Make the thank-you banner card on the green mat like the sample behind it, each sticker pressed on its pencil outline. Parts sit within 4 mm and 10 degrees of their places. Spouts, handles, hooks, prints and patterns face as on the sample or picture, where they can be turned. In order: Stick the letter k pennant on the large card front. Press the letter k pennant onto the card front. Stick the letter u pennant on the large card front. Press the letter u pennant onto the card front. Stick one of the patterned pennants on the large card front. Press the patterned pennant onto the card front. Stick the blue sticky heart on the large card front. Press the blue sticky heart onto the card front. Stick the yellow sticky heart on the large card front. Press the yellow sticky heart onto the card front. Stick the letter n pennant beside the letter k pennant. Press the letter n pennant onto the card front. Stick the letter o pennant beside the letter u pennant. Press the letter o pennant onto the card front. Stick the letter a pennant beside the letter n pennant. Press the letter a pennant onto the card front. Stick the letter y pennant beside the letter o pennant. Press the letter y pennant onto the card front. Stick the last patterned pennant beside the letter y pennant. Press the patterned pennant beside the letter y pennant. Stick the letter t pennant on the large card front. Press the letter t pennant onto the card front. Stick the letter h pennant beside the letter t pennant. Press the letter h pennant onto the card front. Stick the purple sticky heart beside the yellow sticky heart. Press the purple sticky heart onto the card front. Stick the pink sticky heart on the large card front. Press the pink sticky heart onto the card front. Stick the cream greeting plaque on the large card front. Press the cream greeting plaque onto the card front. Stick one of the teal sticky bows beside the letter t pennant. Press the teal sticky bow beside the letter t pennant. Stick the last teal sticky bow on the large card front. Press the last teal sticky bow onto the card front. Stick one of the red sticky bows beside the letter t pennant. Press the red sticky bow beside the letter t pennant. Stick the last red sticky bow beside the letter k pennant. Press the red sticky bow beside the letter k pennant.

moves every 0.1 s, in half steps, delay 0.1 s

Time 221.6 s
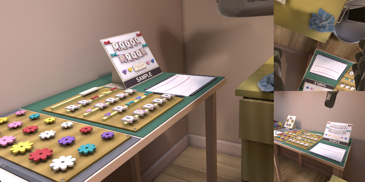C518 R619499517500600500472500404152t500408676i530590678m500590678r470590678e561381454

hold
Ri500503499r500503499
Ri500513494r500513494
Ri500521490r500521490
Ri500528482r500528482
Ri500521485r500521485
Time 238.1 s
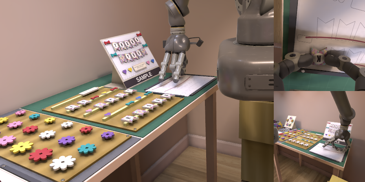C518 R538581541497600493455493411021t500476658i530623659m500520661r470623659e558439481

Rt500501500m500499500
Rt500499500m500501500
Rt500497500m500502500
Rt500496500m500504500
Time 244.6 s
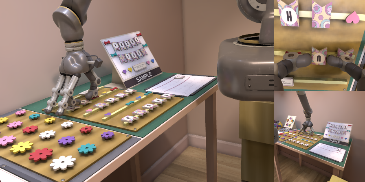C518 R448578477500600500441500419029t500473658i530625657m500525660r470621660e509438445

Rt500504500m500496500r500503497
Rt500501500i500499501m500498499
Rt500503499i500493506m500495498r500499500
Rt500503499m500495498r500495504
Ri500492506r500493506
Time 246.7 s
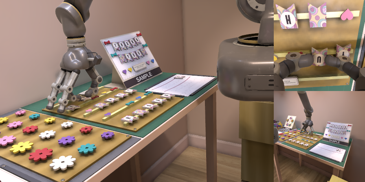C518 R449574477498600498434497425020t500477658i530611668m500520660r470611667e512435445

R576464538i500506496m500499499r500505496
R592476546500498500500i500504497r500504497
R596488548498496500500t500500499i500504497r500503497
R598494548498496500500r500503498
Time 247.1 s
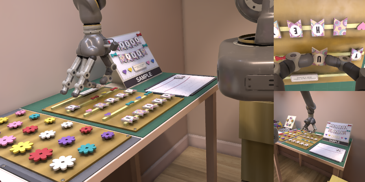C518 R464567485497600498434496425021t500477658i530618663m500521660r470619662e524428447

R599498550498496500500
R599500550500496500500t500501500
R599500550500494500500i500499500m500498499
R599498550498494500500t500502500i500498502m500497499
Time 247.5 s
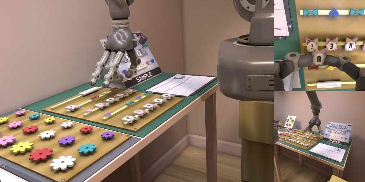C518 R486566495496600497437495422022t500476658i530622659m500521660r470622660e536424451

R598500548498494500500t500502499i500496503r500498501
R598502548500494500500i500495504
R599500550500494500500i500498501m500498499r500499501
R599500550498494500500i500503497r500497502
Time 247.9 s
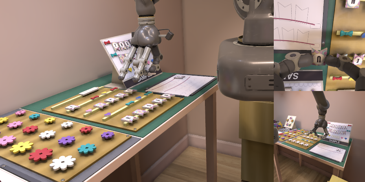C518 R508566506496600496441494419021t500476658i530617664m500520660r470620661e547422456

R599504550498494498500i500507494r500497502
R597512550500494498500m500499499r500499501
R592522546500496500500t500501500i500508494
R582534539500496500500r500502499
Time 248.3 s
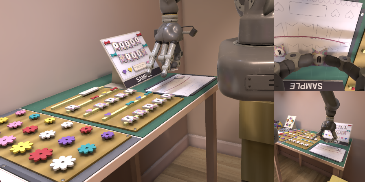C518 R530567517496600494446493416021t500476658i530614666m500520660r470617663e557423461

R563544533m500498499r500501499
R536540517500498500500i500503497m500497499r500501499
R515530507t500502499i500501499
R504516502r500501499
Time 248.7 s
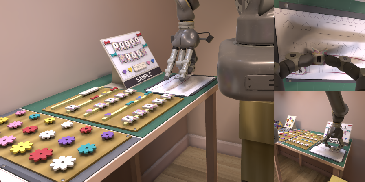C518 R544576524495600493448492415021t500476658i530619662m500521660r470618663e563429470

hold
Rm500498499
Rr500503497
hold
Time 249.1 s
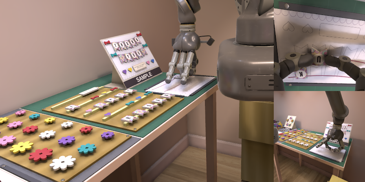C518 R545578524495600494448492415021t500476658i530617664m500520660r470616664e563430471

R500506500t500501499i500504497r500504496
R500512500
R500514500r500506495
R500512498
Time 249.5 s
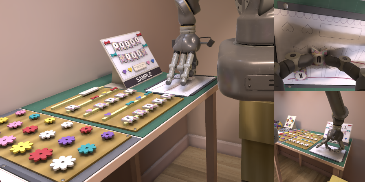C518 R545579525495600494448492415021t500476658i530620662m500520660r470615665e563430472

R500508500
R500504500t500502499
hold
Rt500501500m500499500r500503498
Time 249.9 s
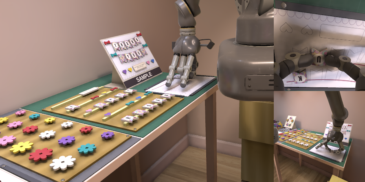C518 R545581524495600494448492415021t500476658i530621661m500520660r470617664e563431473

Rr500501499
Rt500499500m500501500r500499500
Rt500498500m500502500r500499501
Rt500496500m500504500
